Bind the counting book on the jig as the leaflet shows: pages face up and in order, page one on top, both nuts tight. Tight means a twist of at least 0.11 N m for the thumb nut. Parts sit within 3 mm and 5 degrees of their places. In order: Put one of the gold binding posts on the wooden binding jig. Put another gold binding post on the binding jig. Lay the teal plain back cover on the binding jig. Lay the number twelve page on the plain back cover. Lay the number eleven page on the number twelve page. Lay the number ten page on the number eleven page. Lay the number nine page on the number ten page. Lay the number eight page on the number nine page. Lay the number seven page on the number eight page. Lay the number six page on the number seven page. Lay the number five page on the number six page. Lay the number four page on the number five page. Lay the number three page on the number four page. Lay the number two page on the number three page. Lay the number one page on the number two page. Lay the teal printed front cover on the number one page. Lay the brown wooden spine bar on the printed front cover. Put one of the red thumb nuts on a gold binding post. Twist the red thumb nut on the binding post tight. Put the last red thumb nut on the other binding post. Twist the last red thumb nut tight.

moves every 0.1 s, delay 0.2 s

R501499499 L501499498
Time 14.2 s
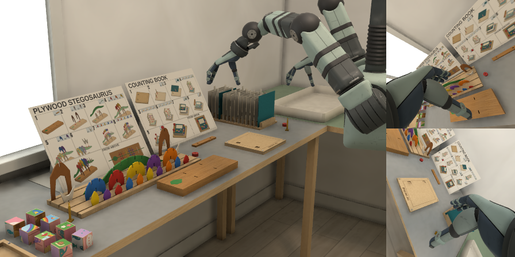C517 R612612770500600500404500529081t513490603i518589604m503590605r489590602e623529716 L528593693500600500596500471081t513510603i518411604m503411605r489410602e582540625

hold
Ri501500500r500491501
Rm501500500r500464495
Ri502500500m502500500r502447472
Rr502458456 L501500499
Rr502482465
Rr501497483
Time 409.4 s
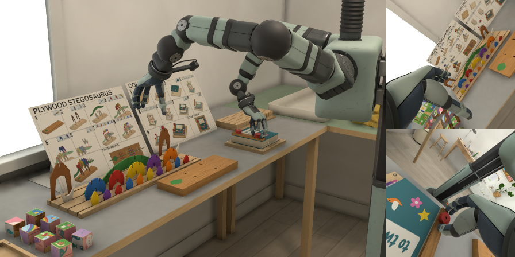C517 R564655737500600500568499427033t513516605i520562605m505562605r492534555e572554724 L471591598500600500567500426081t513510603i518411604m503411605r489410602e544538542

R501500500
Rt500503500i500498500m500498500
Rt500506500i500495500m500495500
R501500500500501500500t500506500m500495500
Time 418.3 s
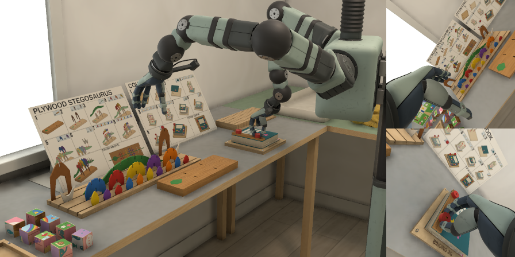C517 R564655738501600500430500571018t512523604i521553605m506554605r492534550e579538726 L471591598500600500567500426081t513510603i518411604m503411605r489410602e544538542

R502500500500515500500
R502500500500515500500r500501499
R502500500500515500500
R502500500500515500500
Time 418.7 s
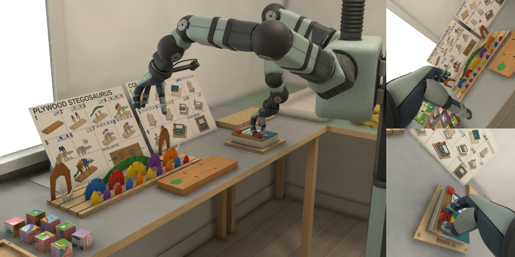C517 R564655738500600500445500584018t512523604i521553605m506554605r492534549e573540718 L471591598500600500567500426081t513510603i518411604m503411605r489410602e544538542

R502501500500515500500
R502501500500515500500t505529488r500501499
R502500500499514500500
R502501500499514500500
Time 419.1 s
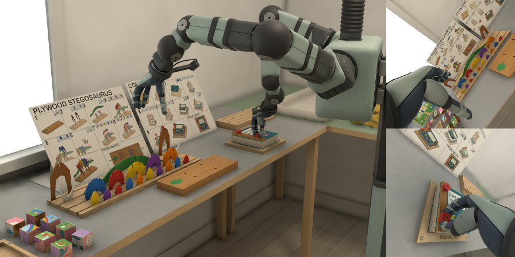C517 R564655738500600501468499595018t512523604i521553605m506554605r492535548e571541713 L471591598500600500567500426081t513510603i518411604m503411605r489410602e544538542

R502501500500515500500
R502500500500515499500
R502501500500514499500
R501501500500514500500
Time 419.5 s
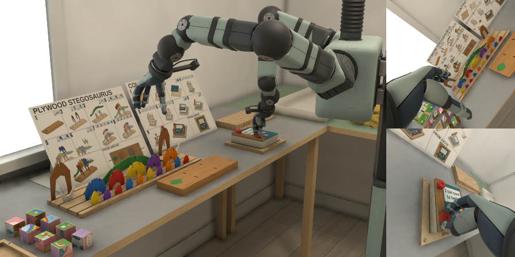C517 R564655738500600500487500599018t512523604i521553605m506554605r492536547e570541711 L471591598500600500567500426081t513510603i518411604m503411605r489410602e544538542

R502500500500514500500
R502501501500515500500
R502501501500515500500
R502500500499515500500t507529488i497486495
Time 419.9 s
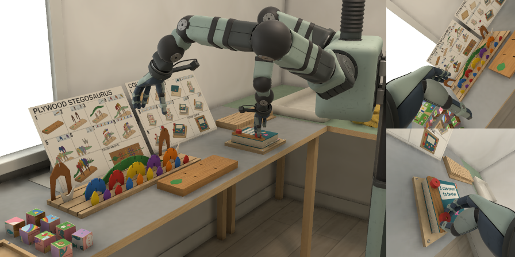C517 R564654737500600501509499600018t512523604i521553605m506554605r492536547e569542710 L471591598500600500567500426081t513510603i518411604m503411605r489410602e544538542

R502501500499514500500
R501500501500499500500
Rt509529488
hold
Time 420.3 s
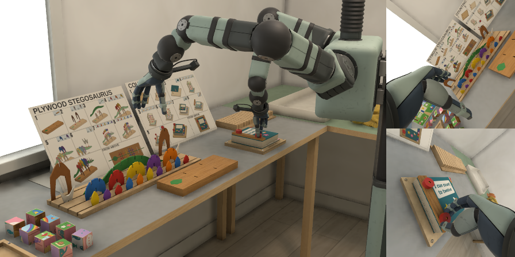C517 R565654737500600500531500595017t510523604i521552605m506554605r492536547e569543712 L471591598500600500567500426081t513510603i518411604m503411605r489410602e544538542

hold
hold
R502500500500508500500
R502500500500515500500
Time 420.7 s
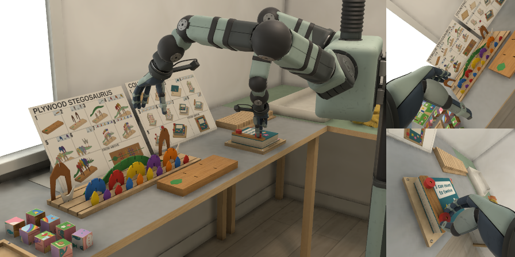C517 R565654738500600500528500596018t512523604i521552605m506554605r492536547e569542711 L472591598500600500567500426081t513510603i518411604m503411605r489410602e544538542

R502500501500511500500
R502500500500504500500
R502500500t509530487
hold
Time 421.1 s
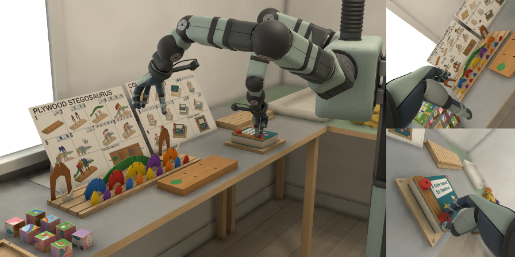C517 R565654738500600500541500591018t511523604i521552605m506554605r492536547e569543712 L471591598500600500567500426081t513510603i518411604m503411605r489410602e544538542

R502500500500501500500
R502500501500505500500
R502500501500509500500
R501500501500507500500t510530487
hold
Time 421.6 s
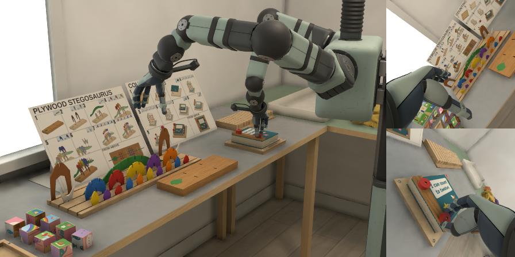C517 R565654737500600500542499591017t511523604i521552605m506554605r492536547e569543712 L471591598500600500567500426081t513510603i518411604m503411605r489410602e544538542

hold
R502500500500504501500
R502500500500507500500
R502500500500505500500
